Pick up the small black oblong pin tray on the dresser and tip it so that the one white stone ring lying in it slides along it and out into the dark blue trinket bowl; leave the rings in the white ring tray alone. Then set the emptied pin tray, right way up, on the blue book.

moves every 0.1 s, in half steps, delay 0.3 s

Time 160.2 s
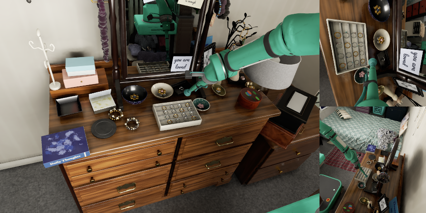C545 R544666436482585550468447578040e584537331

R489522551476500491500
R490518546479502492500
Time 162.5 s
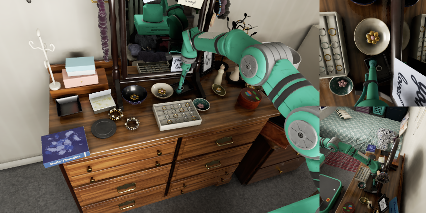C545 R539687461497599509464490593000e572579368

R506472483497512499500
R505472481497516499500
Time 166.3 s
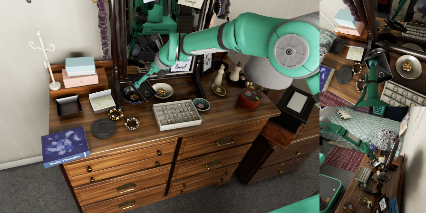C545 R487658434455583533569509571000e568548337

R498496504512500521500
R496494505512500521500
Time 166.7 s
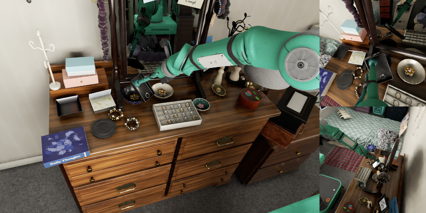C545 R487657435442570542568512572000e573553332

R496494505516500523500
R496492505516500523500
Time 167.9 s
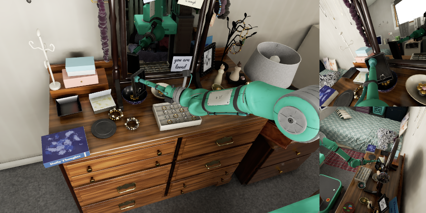C545 R486652437419512558559520578000e580581328

R497496502513500518500e485536525
R498496501509500515500
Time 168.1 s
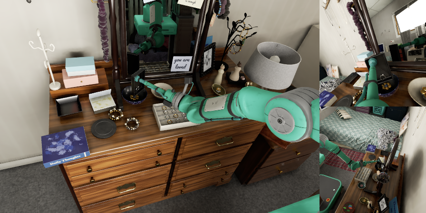C545 R486651438419502558558520579000e579587331

R498496501505500509500
hold
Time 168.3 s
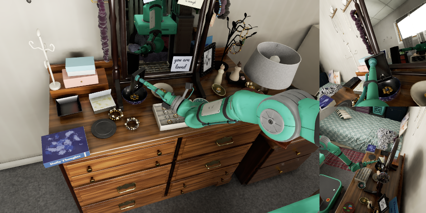C545 R486650438419488558555520581000e577591334

hold
hold
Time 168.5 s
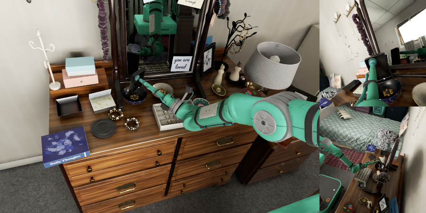C545 R486650439420481557554520582000e576594336

hold
hold
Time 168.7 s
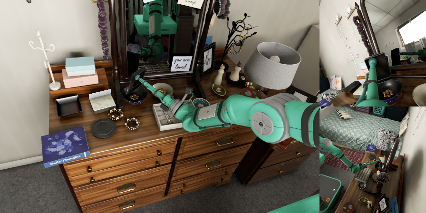C545 R486650439421479557554520582000e576595336

R497500499
hold
R497500499
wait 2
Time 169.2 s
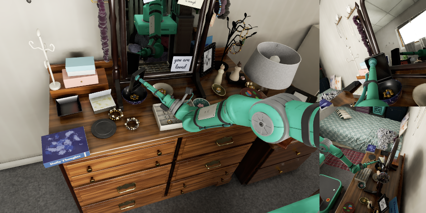C545 R486650439420480557554520582000e576595336

R485494479497496490500
R474490457490490480500
R468490447489488474500
R465496444487484470500
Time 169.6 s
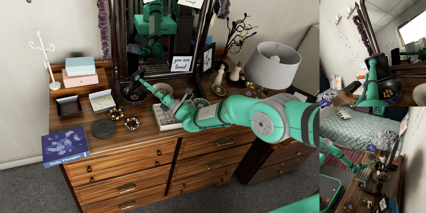C545 R486650439420480557554520582000e576595336

R463502445486482469500
R461506446486482469500
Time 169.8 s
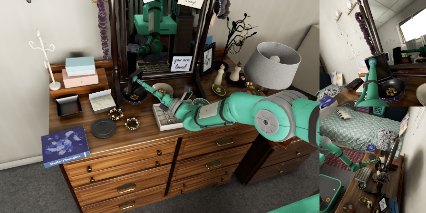C545 R483649434418487555552520583000e576589334

R460510449488484468500
R460512449489484467500
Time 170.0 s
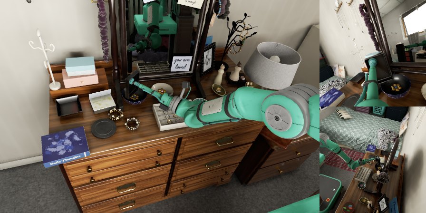C545 R480649430415495552551518584000e577581330

R459514450489482467500
R460518452491482468500
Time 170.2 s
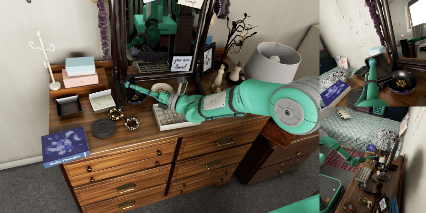C545 R477649424412508547547517586000e577574328

R457522451492484467500
R457522451492484467500
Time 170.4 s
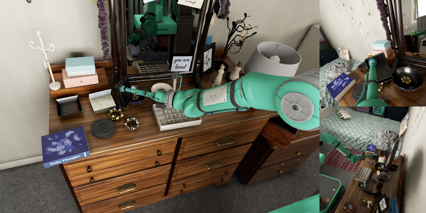C545 R471650417411523540543515589000e576569326

R458520453492482467500
R458522453494482466500
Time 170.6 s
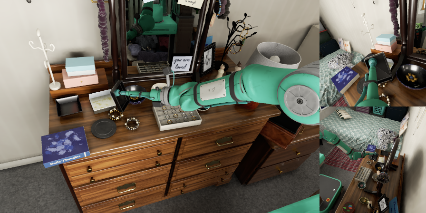C545 R467652411412534533539513591000e574564325

R459522455495484468500
R460520456496484470500
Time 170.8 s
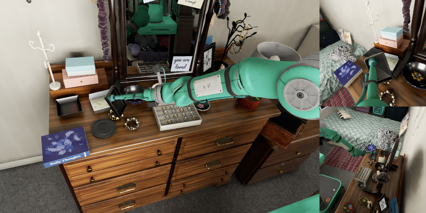C545 R462655406415545527535511593000e571560325

R464520459497486472500
R466518462498486473500
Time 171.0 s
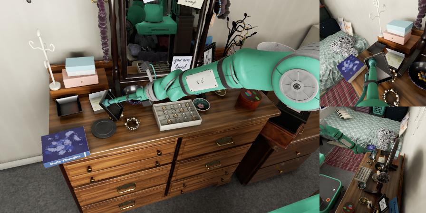C545 R458657401420556520530509595000e567556326

R467516464498486473500
R467516464498486473500
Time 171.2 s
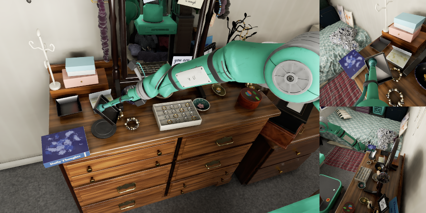C545 R454659396425565515526507596000e562553327

R467516464499486475500
R467516464501486474500
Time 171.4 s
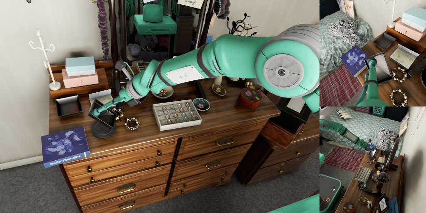C545 R450661392432572511521506598000e557551328

R465516460502486473500
R463516457503484470500
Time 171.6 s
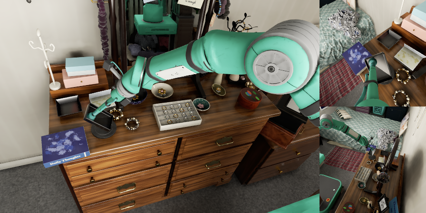C545 R447663388439579507517505599000e552550328

R461516458503484470500
R461516458503484470500
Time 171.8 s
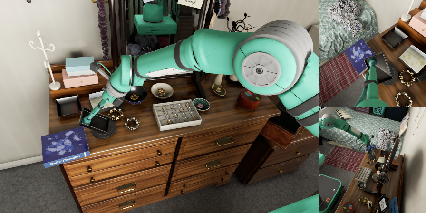C545 R443665384446584504512503599000e547551328

R462516460505482469500
R465514460505482469500
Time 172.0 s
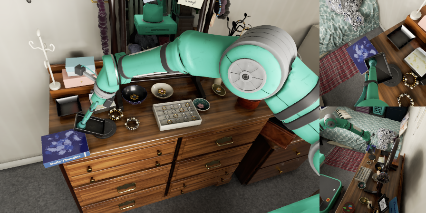C545 R440666380453588502508502600000e541554327

R467514464505486474500
R470514469506486475500
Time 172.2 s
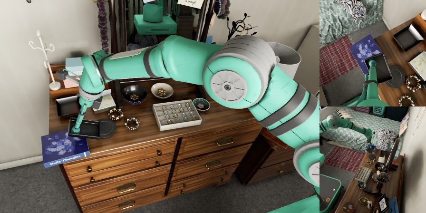C545 R435669374466594500500500600000e535559326

R477516474506488478500
R483520480504492484500
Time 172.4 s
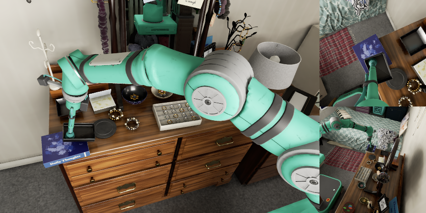C545 R431670370478597500493499600000e528567325

R486520485505492488500
R488524488503492489500
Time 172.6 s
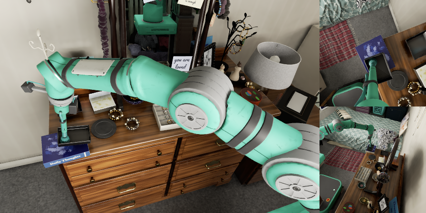C545 R428671367487599501488497599000e521575323

R493528492
R498528497
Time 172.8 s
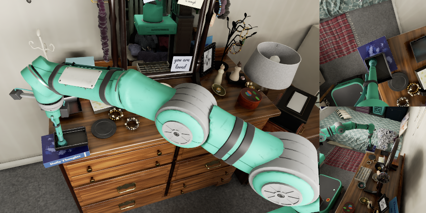C545 R426674365494600502485497599000e517584322

R498516501
R500512500
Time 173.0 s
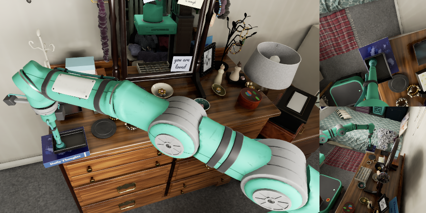C545 R425676363498600503481496598000e514593321

hold
hold
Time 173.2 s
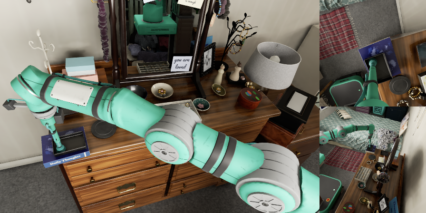C545 R425679363498600503481496598000e514596321

R497508499500500500530
hold
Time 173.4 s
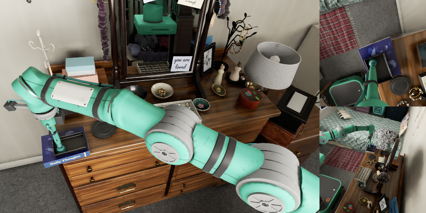C545 R425680363498600503481496598000e513596321

hold
hold
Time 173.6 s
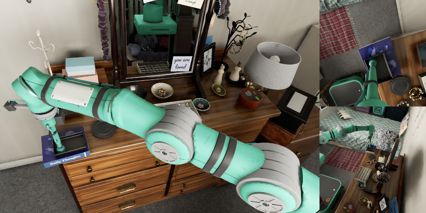C545 R425680363498600503481496598000e514596321

hold
R502498499
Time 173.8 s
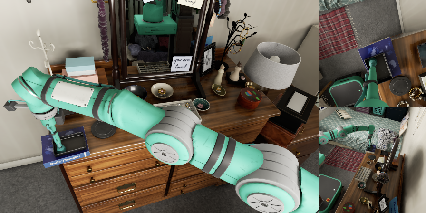C545 R425680363498600503481497598000e513597321

R502496499
R500480500
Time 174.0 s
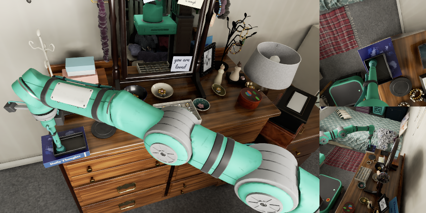C545 R424681363499600503481497598040e513597321

R499462503501500502500
R499454503502500503500
